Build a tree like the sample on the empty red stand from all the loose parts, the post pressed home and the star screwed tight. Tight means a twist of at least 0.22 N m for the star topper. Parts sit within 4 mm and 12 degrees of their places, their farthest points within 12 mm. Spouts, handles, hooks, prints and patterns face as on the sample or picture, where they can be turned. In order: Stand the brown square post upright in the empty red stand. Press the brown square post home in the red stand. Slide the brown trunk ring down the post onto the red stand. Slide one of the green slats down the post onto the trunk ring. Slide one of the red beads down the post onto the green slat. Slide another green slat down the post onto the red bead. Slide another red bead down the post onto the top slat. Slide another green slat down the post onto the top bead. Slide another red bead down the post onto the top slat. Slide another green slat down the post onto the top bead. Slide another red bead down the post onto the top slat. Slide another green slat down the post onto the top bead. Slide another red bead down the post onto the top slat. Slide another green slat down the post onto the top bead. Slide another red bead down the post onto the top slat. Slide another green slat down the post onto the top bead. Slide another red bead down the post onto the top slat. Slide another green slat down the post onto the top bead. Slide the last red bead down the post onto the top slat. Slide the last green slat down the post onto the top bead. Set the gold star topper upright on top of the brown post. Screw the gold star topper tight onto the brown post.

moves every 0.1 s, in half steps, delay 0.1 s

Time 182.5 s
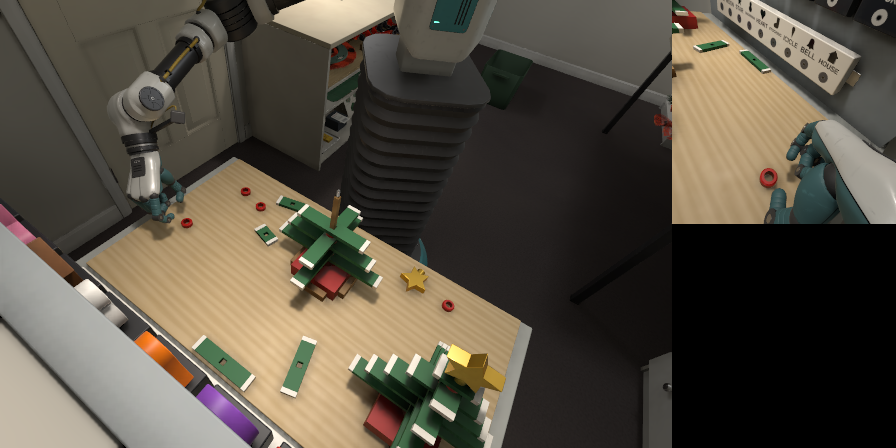C550 R427651373537593498494500400022t517522607i517573607m507543574r490540566l478540559e448577462

R521542495
R514534497
R504520499
hold
hold
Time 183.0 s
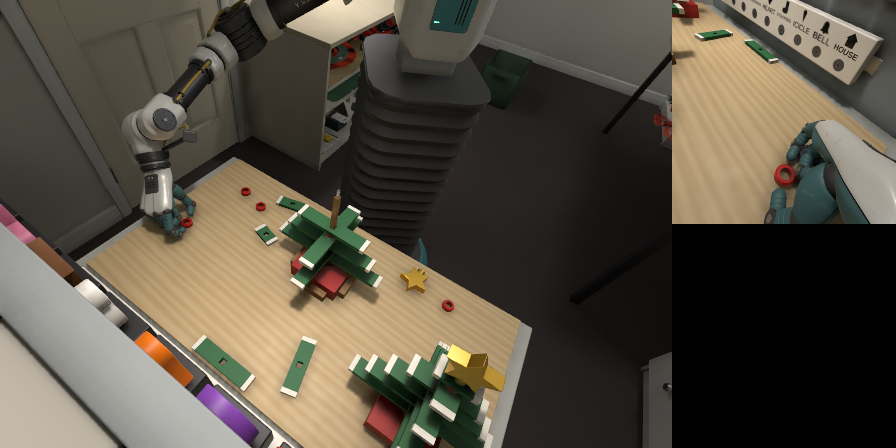C550 R429659372537593498494501400022t517522607i517573607m507543574r490540566l478540559e452585460

hold
R504496501
hold
Rt500505500i500495500
hold
Ri500495501
Ri500495501
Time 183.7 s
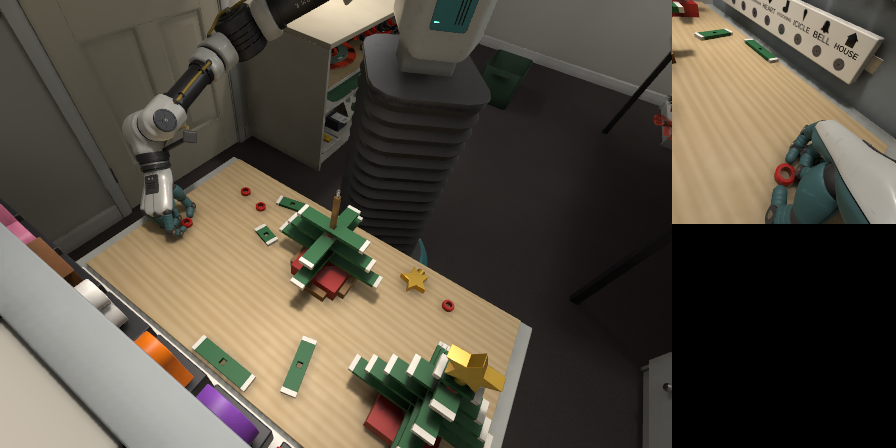C550 R429659372537593498494500400015t517526607i517568608m507543574r490540566l478540559e452585460

Rt500501500i500495500
Rt501502500i501494500
Rt501503500i501494500
Rt500499499i500499499
Rt500502498i501497497m500500499r500500499l501500499
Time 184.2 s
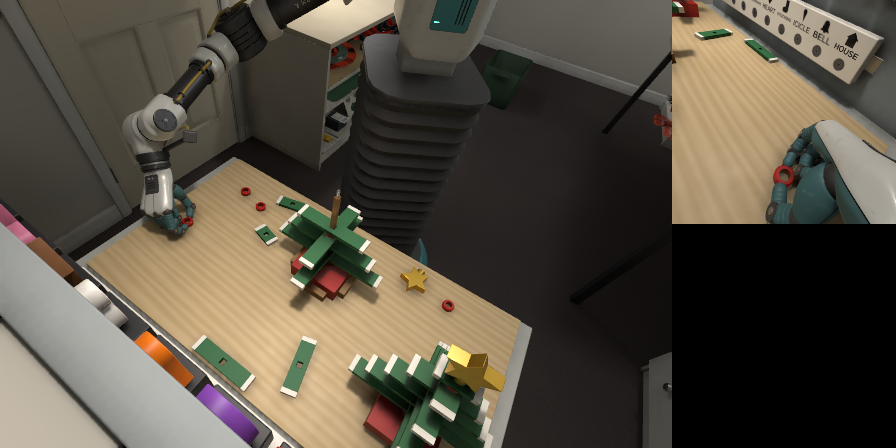C550 R429659372537593498494500400011t518527607i518562609m507543574r490540566l478540559e452585460

Rt500506497i501495496m500500497r500500497l501500497
Rt500508498i501494497
Rt500506498i501493497m500500497r500500497l500500497
R502494501t500507497i501491496m500500497r500500497
Rm500500497r500500497l500501498
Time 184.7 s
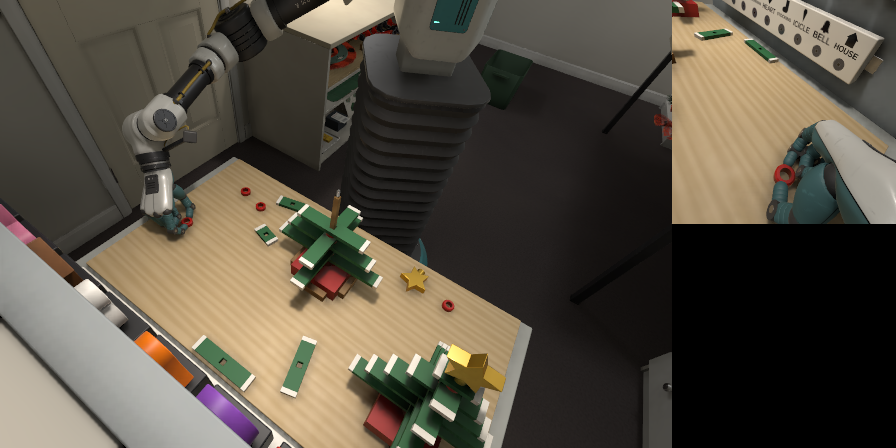C550 R429659372537593498494500400009t518529606i518563608m507544569r490540562l479540556e452585460

R504486501m500500497r500500497l501501498
R504472501
R510454495t500506497m500500497r500501497l500501498
R524436481502498501500
R546426466506496500500
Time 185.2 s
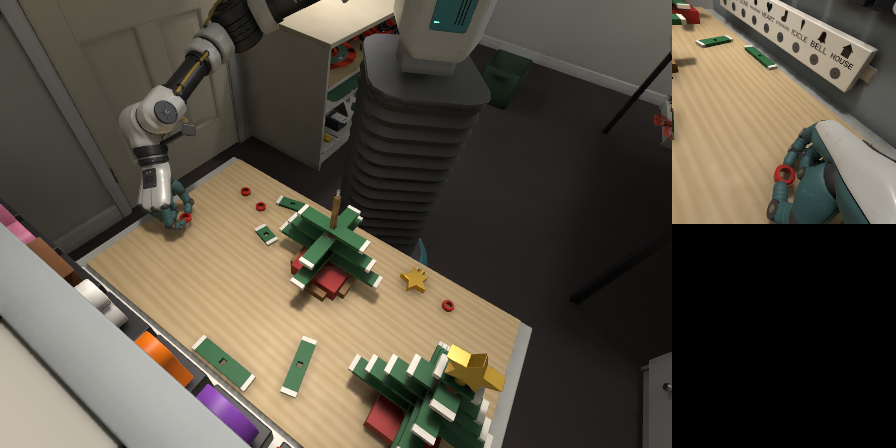C550 R431651371537593499494501400009t518529606i518563608m507544565r490541558l479541552e449579462

R563426455507494498500m500501498r499501499l500501498
R575432452505494498500
R581436453504496499500
R586440456m500501499r500502499
R589438460503498499500
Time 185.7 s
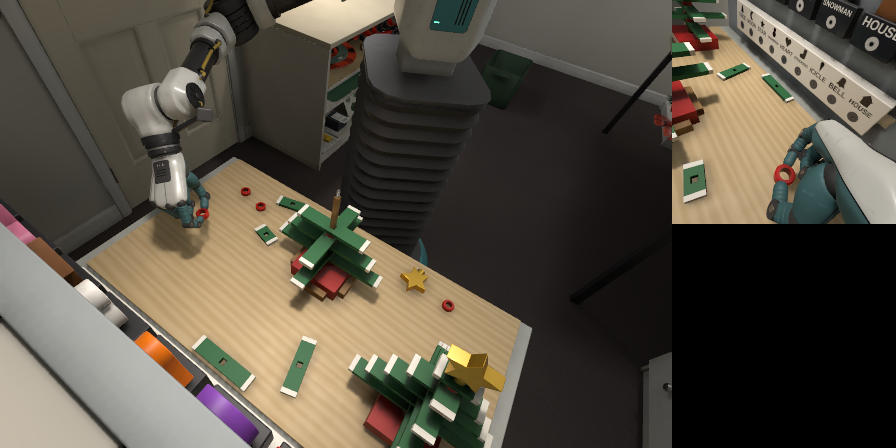C550 R449635360537593505498506400010t518529606i518563608m507545563r490542556l478542551e449578460

R589438464
R591438467
R591438471499500502500
R592438476
R592438480497502501500
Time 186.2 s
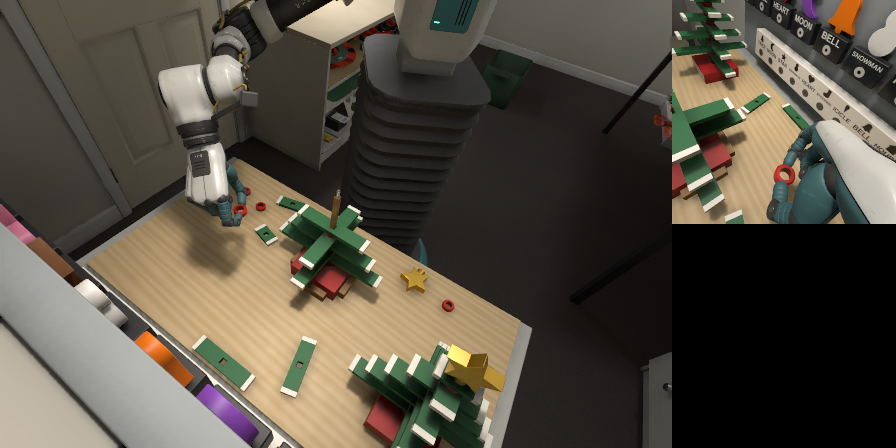C550 R472620352536593505499506400010t518529606i518563608m507545562r490543556l478542551e454587453

R593436484
R593434489496502501500
R592434493496502501500
R591436496496504499500
R587434500494504498500
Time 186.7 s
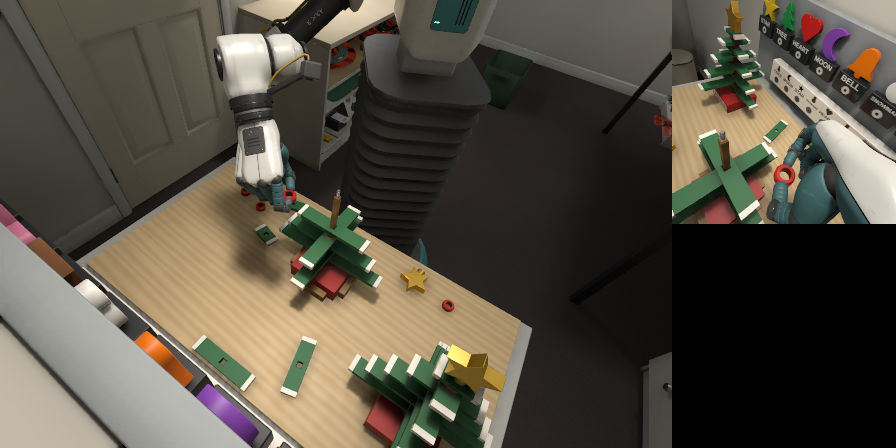C550 R495604349536593501496503400010t518529606i518563608m507545562r490543556l478542551e468600442

R576442502
R558454504496502499500
R537470505
hold
hold
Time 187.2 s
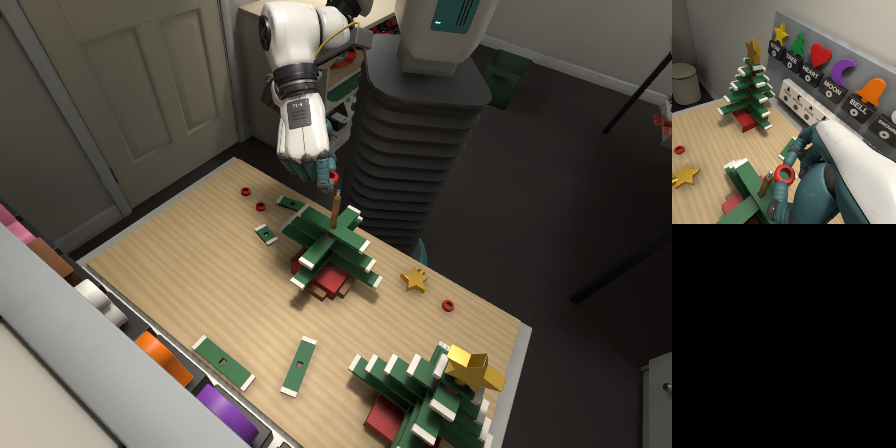C550 R507594349537593498494500400010t518529606i518563608m507545562r490543556l478542551e481606432

R502498501
hold
hold
R514500497
R522504493
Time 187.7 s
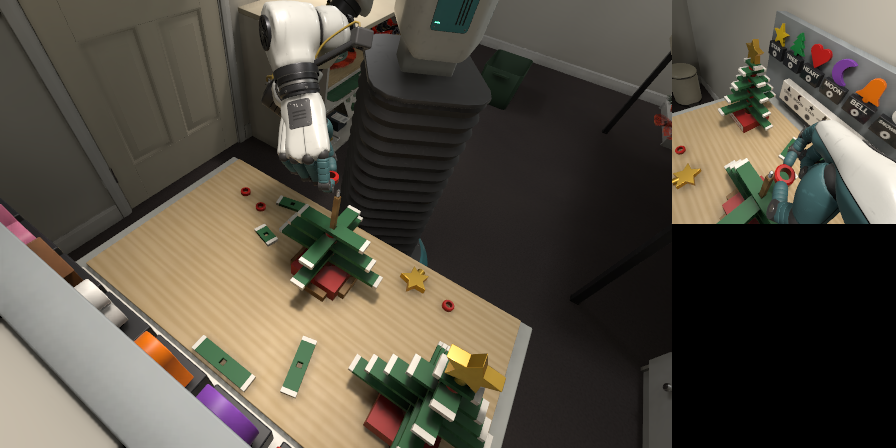C550 R507595349537593498494500400010t518529606i518563608m507545562r490543556l478542551e483607431

R524510494
R518514496499500502500
R511518498
R506520500
R501522503
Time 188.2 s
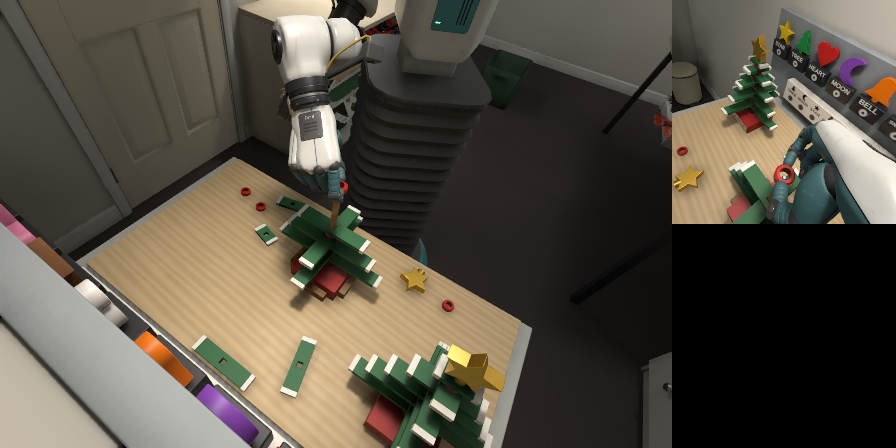C550 R511599348537593498494500400010t518529606i518563608m507545562r490543556l478542551e491611430

R501526503
R502534501
R504542501
R504550501
R504552501
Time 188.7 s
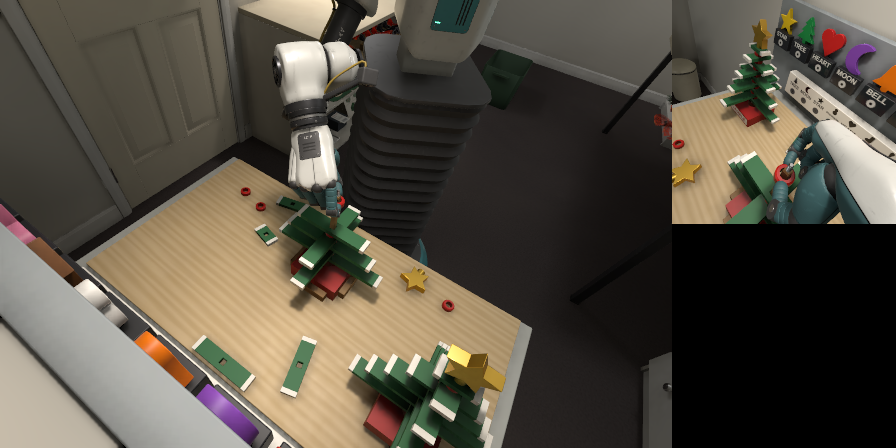C550 R511609348537593498494500400010t518529606i518563608m507545562r490543556l478542551e493615436

R501554503
R501554503
R502540501
R504524501
R504510501
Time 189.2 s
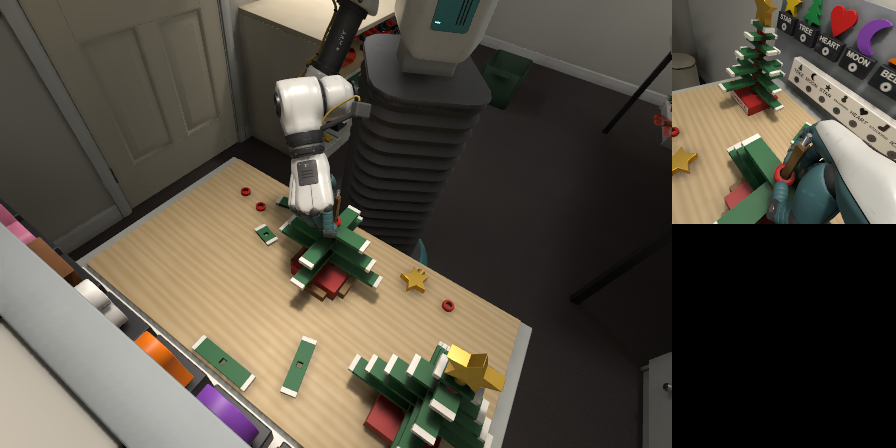C550 R511621348537593498494500400010t518529606i518563608m507545562r490543556l478542551e495618442

hold
R502498501
hold
Rt499506497
hold
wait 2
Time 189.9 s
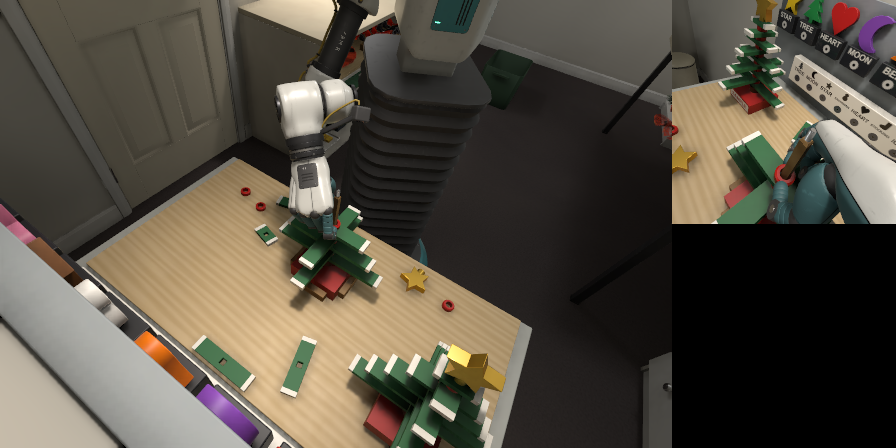C550 R511622348537593498494500400010t517529606i518563608m507545562r490543556l478542551e495618442

R500496500
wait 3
Rt500503499i501495498
Rt500501500i500499500
Rt500498500i500502500
Rt500495500i500504500
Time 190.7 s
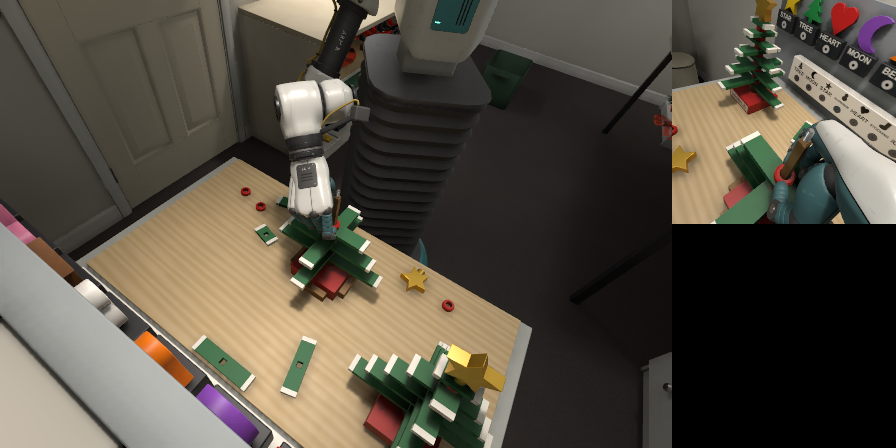C550 R511622348537593498494500400010t517529607i517564609m507545562r490543556l478542551e495618442

Rt499489499i499511499m500499503r500499502l500499501
Rt497484507i497521509m500499506r500500504l501497503
Rt499482515i498527517r500499504l500498504
Rt498477516i499524514m500500506r500497504l501498506
Rt500482510m500500505r500498504
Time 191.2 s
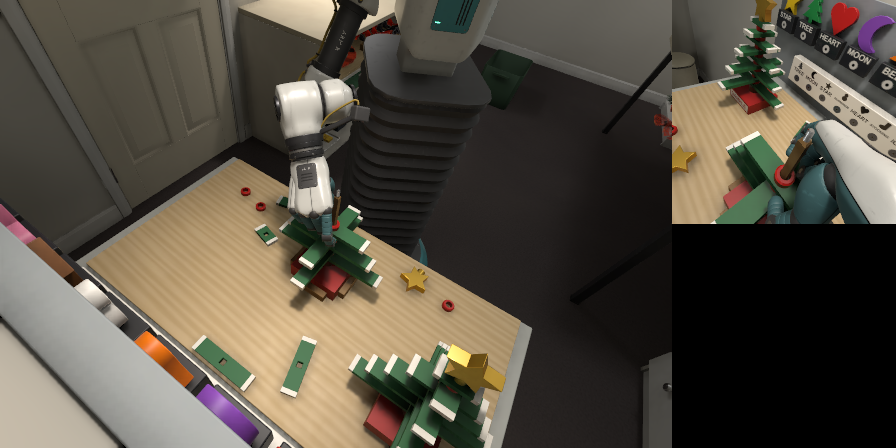C550 R511622348537593498494500400045t516509619i514593623m507544568r490542560l478540554e495618442

Rt500491503m500499505r500498503l501500504
Rt500497500i500499500r500500502l500500502
Rr500500502
R501496503l500500501
Rr500500502
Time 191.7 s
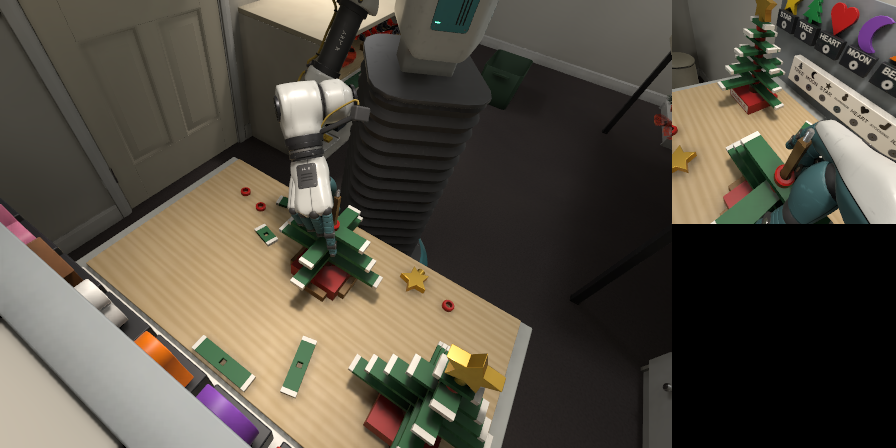C550 R511622348537593498494500400062t515494625i515599625m507543574r490540565l479539559e495618442

R493490502
R476478502
R456466505
R440456508499502497500
R423462508497506497500
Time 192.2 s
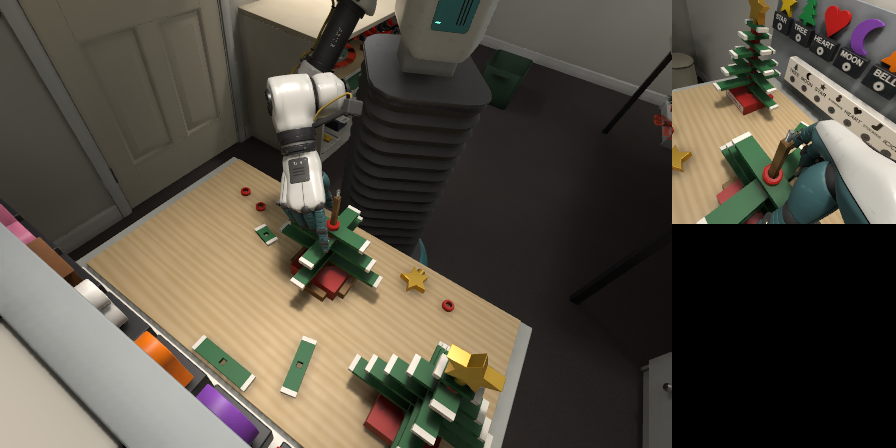C550 R504617348537593498494500400062t515494625i515599625m507543574r490540566l479539560e481611444

R408476503497510497500
R400496496499512497500
R397514484498514499500
R401524473499516502500
R401530467501518503500
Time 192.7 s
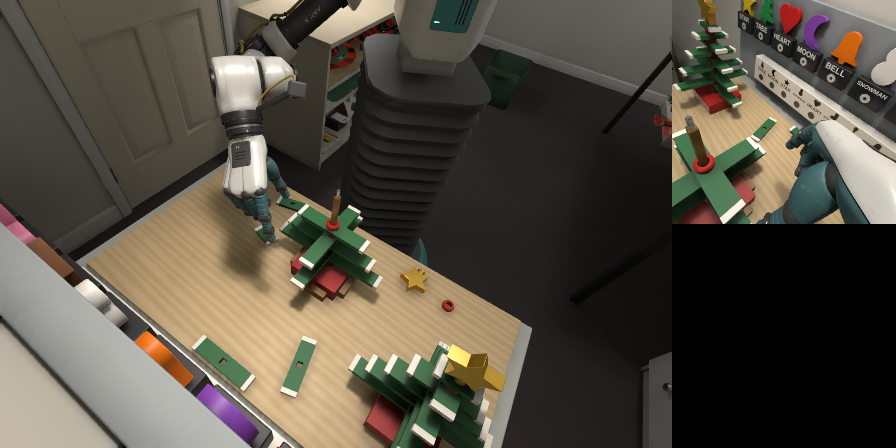C550 R479616346538592493485498401062t515494625i515599625m507543574r490540566l479539560e460595451

R402528465501518503500
R404528465503518503500
R417522472503516503500
R437514480501512503500
R462506488501508503500
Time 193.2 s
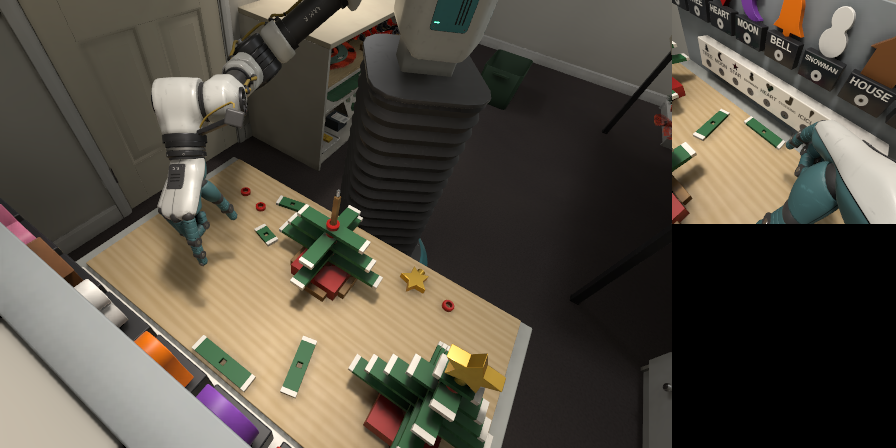C550 R456623337536593490471501404062t515494625i515599625m507543574r490540566l479539560e462594443

R487500495
R500498500
hold
hold
B502502499
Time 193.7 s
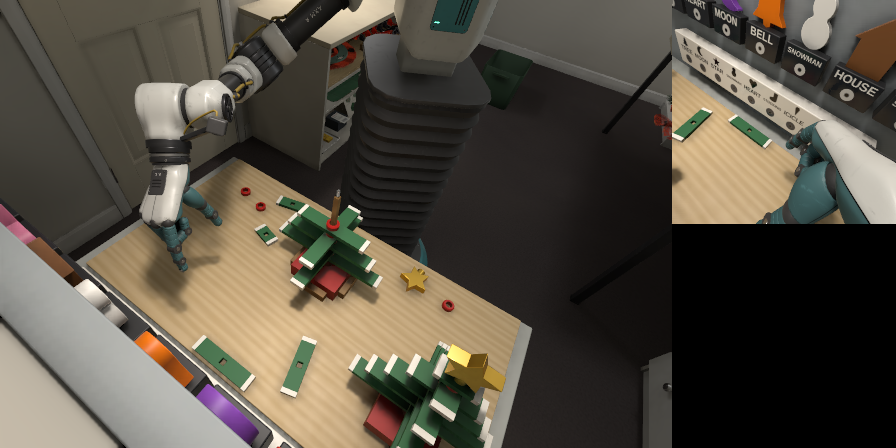C550 R452624336535593489468501405062t515494625i515599625m507543574r490540566l479539560e463594442

B507509497
B515518494
B523528490
B530536487
B535542485
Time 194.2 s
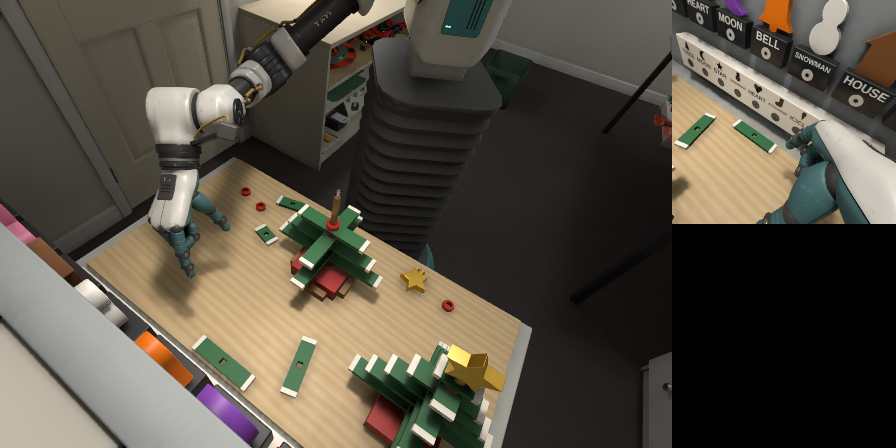C550 R460624331535593488466500406062t515494625i515599625m507543574r490540566l479539560e474595435

B539546483
B540548482
B541549482
B539547483
B537544484
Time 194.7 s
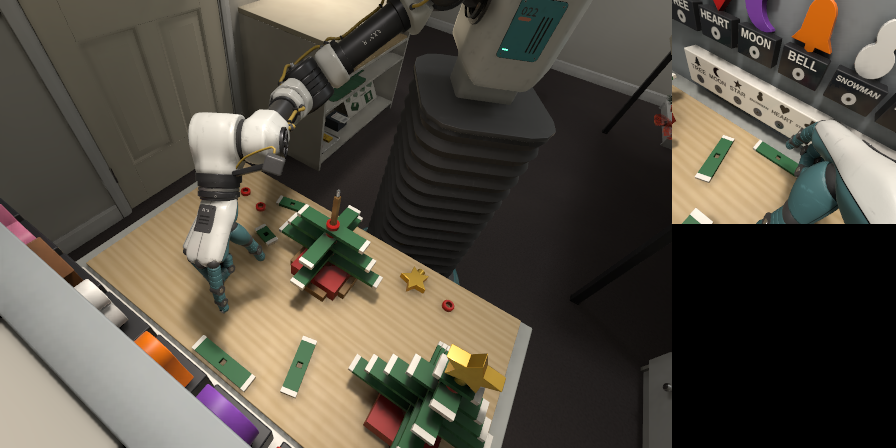C550 R477624316534593486459501409062t515494625i515599625m507543574r490540566l479539560e497594420

B532539486
B526531489
B519522492
B511513495
hold
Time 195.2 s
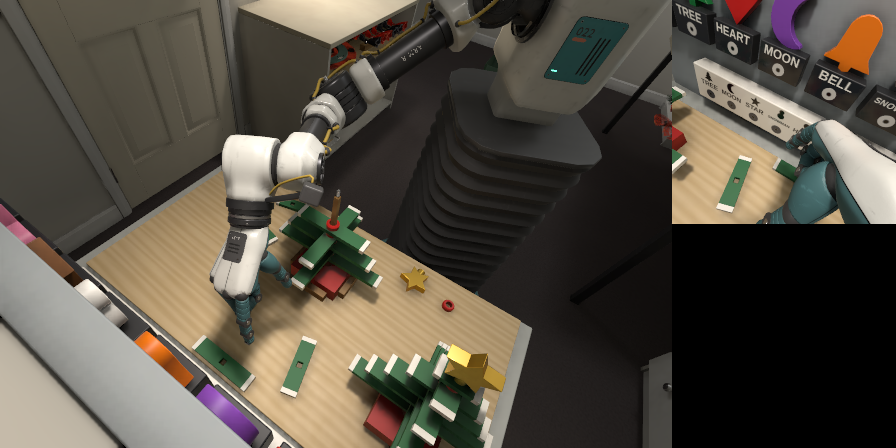C550 R486624306533593485456501410062t515494625i515599625m507543574r490540566l479539560e510594411

hold
hold
hold
hold
hold
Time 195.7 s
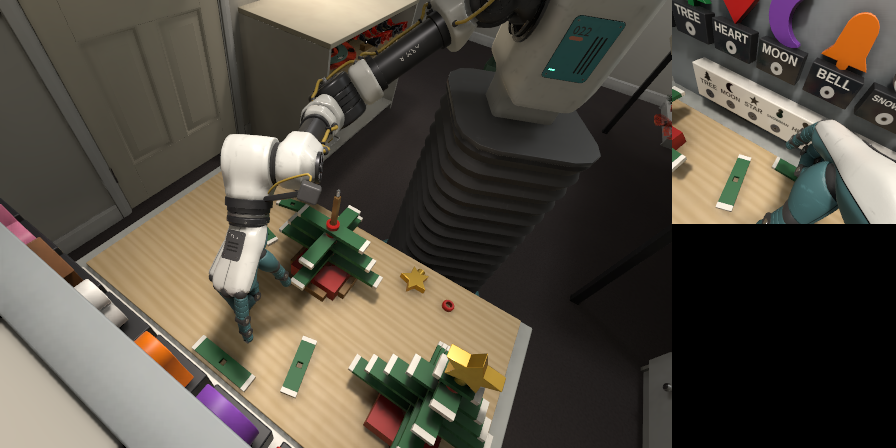C550 R486624307533593485456501410062t515494625i515599625m507543574r490540566l479539560e511595410

hold
hold
R486510503500502500500
R471528502500504500500
R454548503499508502500
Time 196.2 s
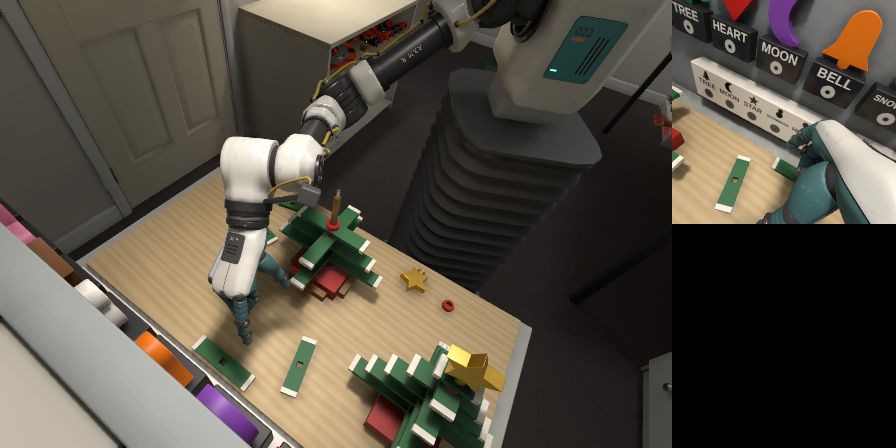C550 R483627307533593484455501411062t515494625i515599625m507543574r490540566l479539560e511595409

R444562503501512503500
R440570502501512503500
R443570499499512502500
R461558497499510502500
R477540494499508502500
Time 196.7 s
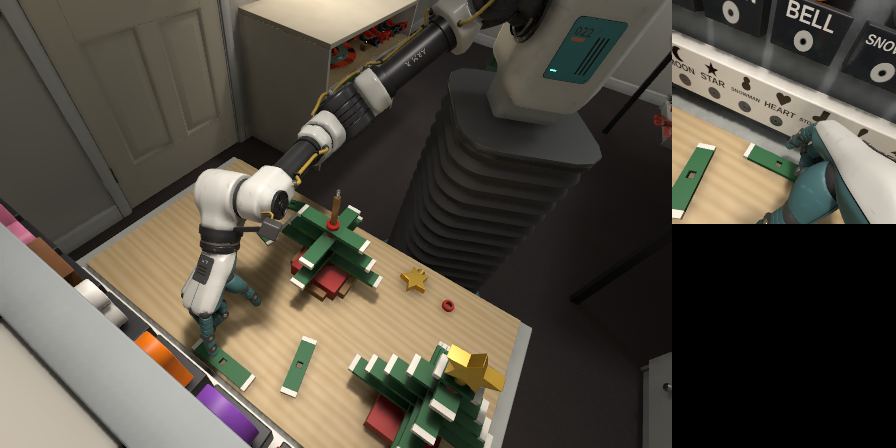C550 R469644306531593482447501415062t515494625i515599625m507543574r490540566l479539560e515596401

R491518497
R500504500499502502500
hold
hold
hold
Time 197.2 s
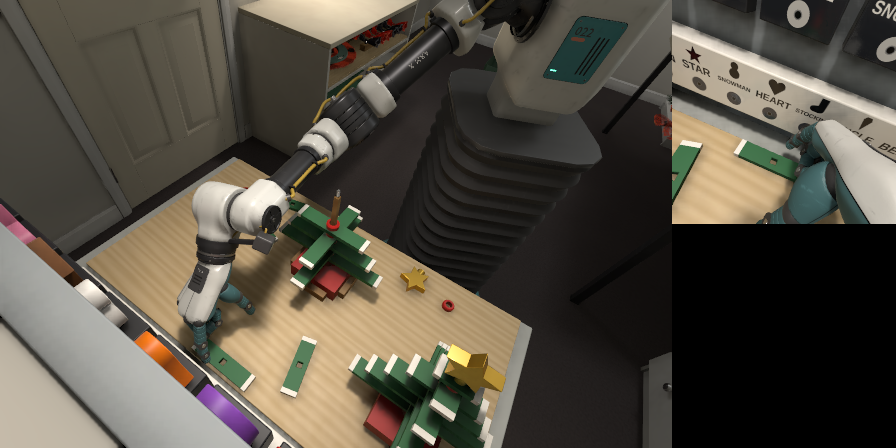C550 R467647305530593481445500416062t515494625i515599625m507543574r490540566l479539560e516596399

hold
R507510492
R514526484
R514534486
R511532493
R510520508
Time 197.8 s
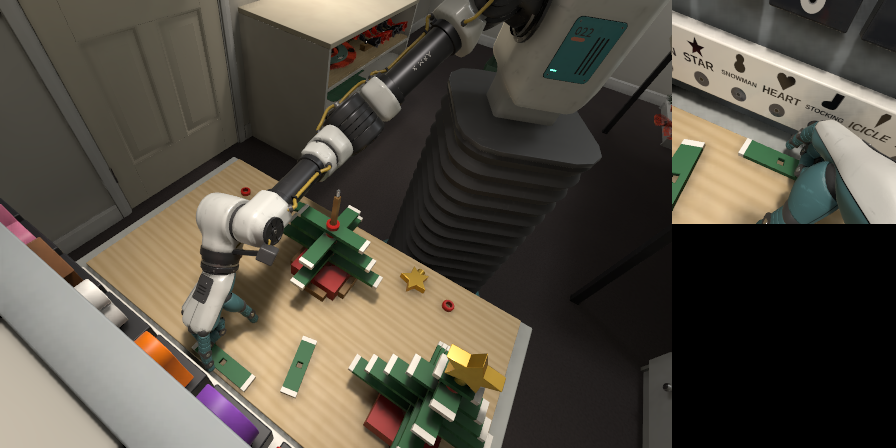C550 R469653303530593481445500416062t515494625i515599625m507543574r490540566l479539560e520597394

R515508518
R516498527
R520496528
R520494526
R517496523
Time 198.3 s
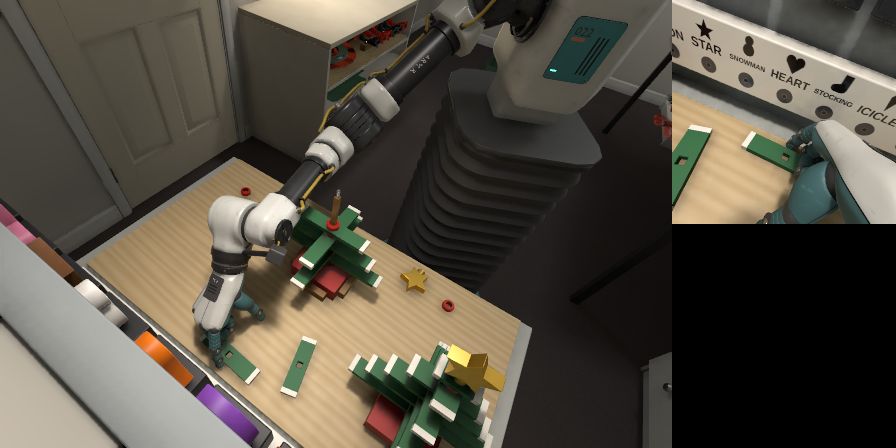C550 R472655307530594481445500417062t515494625i515600625m507543574r490540566l479539560e519601403

R512496515
hold
hold
hold
R499496496t500509500i500489498
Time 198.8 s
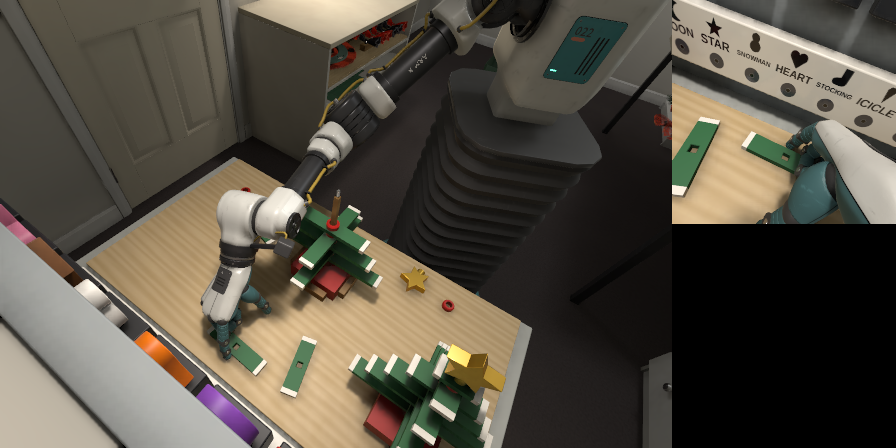C550 R474655310530593481445500416062t515494625i515600625m507543574r490540566l479539560e518602406

R495496490499502502500t500511497i500487495
R497496486t500510494i500488490
R498496489500502500500t500509489i501488484
R497496490t501511485i501489488
R496496492500502500500t501512488i500497493
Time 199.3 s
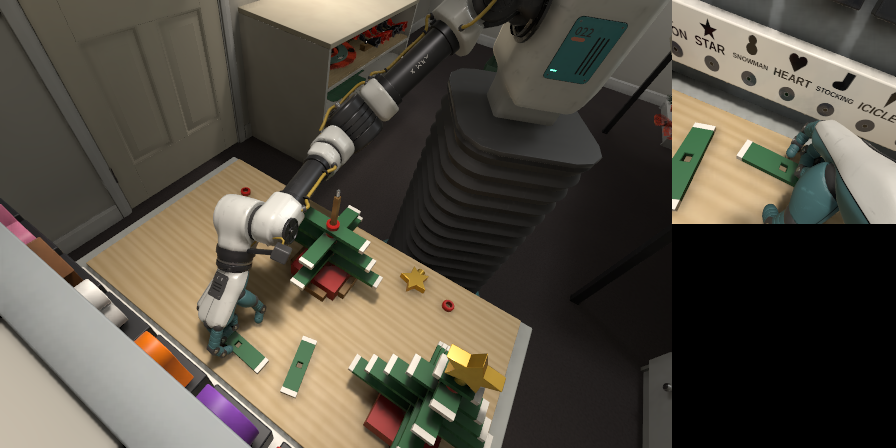C550 R473655306529594480444500417033t516512613i516577609m507543574r490540566l479539560e519601401

R498500495t500505493i500498498
R498502495t500502498i500498500
R498504493499502502500t500501499i500498500
R498504493t500505499i500497499m500500499r500501498l500500499
R500506494500502500500t500501500i500498500m499500500r500501500l501500500
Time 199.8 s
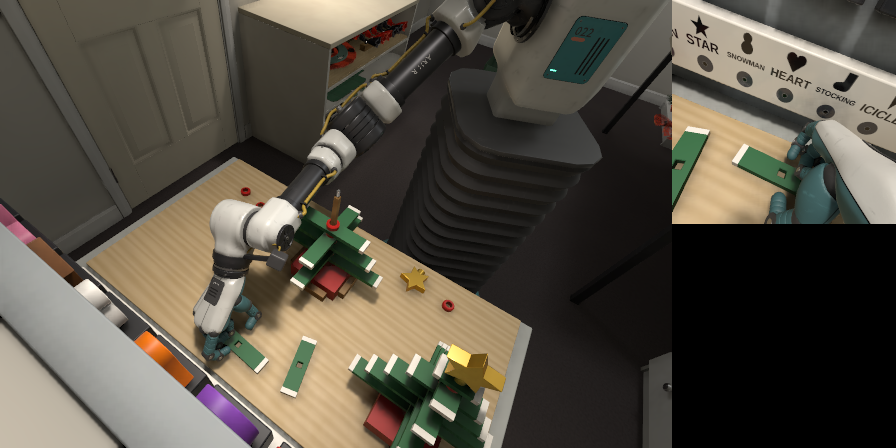C550 R471657304529594480443500418024t516520606i516574607m507543574r490540566l479539559e521600397

R499508496500502500500t501503499i501496499m500500498r500500498l500500499
R499508496t501499500i500501500m500500501r500500501l500500501
R499506496500502500500t500499500
hold
Ri500501501
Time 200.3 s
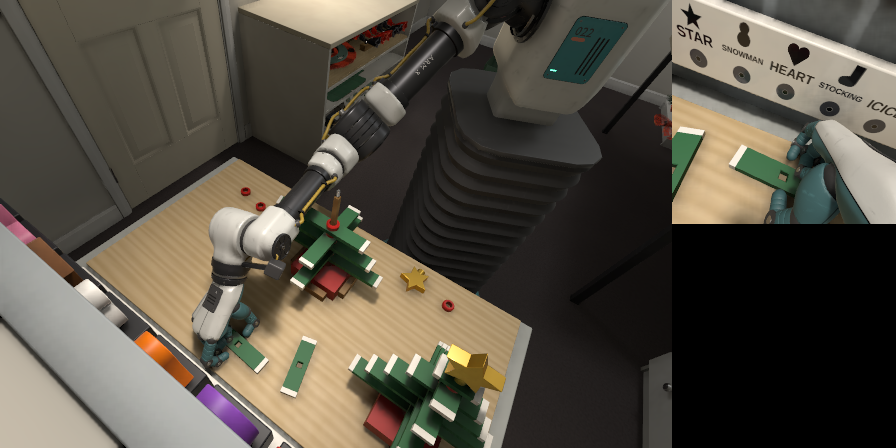C550 R471660303529593479442500419023t516520606i517574607m506543574r490540566l478539560e522599393

R501496503
hold
hold
Rt500504500i500495500
hold
R503494503i501495500
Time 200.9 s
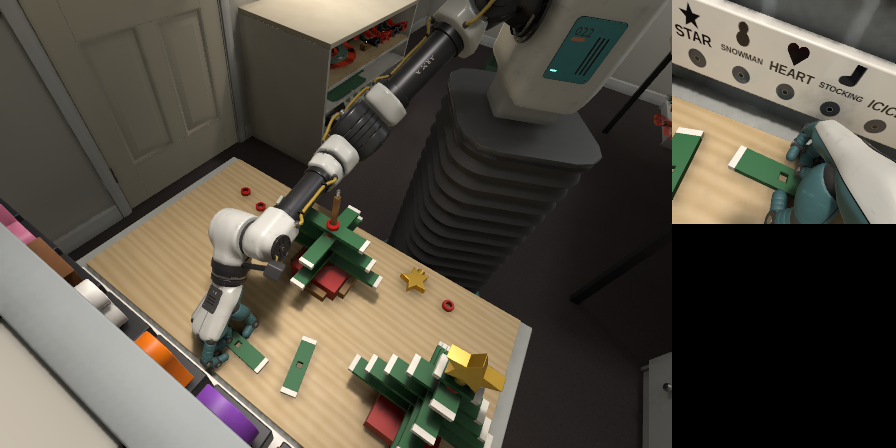C550 R470660303529594479442500419019t516523606i517570608m506543574r490540566l478539560e522599393

Rt501503500i501495500
R501494503i501495500
Rt500502500i500495500
Rt500499500i500499500
Rt500503499i500496498m500500498r500500499l500500498
Rt501508497i502492496m500500497r500500497l501500497
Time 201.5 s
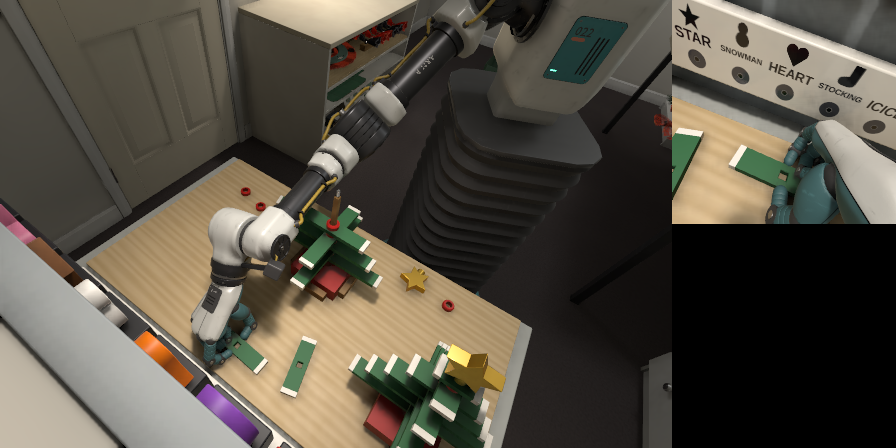C550 R470659303529594479442500419014t517525606i518565608m506543574r490540566l478539560e522599393

Rt501511496i502490495m500500497
Rm500500497r500500497l501501497
Rt501512495i502487494m500500497r500500497
R505486504m500500497r500500497l500500498
R506470506m500500497r500500497l500500498
